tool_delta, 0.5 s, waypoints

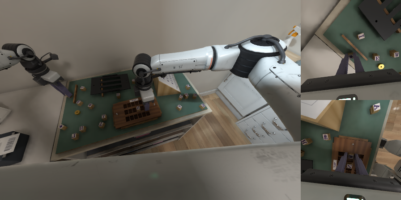R -25 471 278, 0 100 0, 29 0 -96, 29. L -493 473 361, 0 100 0, 94 0 -33, 20. Base. Head -5 56. Camera 512, 0 83 56, 100 0 0

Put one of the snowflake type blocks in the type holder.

R536500457500500515500 L505539449500500512493
